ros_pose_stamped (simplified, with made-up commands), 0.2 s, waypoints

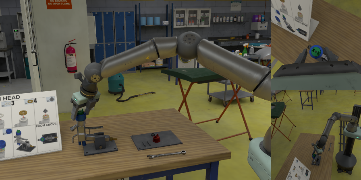R 780 -222 1023, 40 -30 -87, -59 -81 1, 62. Base. Camera 490 720 1383, 5 -96 -26, -100 -5 -2
pose: {position: {x: 0.7800, y: -0.2215, z: 1.0230}, orientation: {x: 0.918, y: -0.300, z: 0.245, w: 0.084}}
gripper: {position: 0.0617}
base: {forward: 0.0000, left: 0.0000, turn_left: 0.000}

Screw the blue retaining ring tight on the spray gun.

pose: {position: {x: 0.7810, y: -0.2228, z: 1.0238}, orientation: {x: 0.958, y: -0.129, z: 0.253, w: 0.033}}
base: {forward: -0.0002, left: -0.0001, turn_left: 0.000}
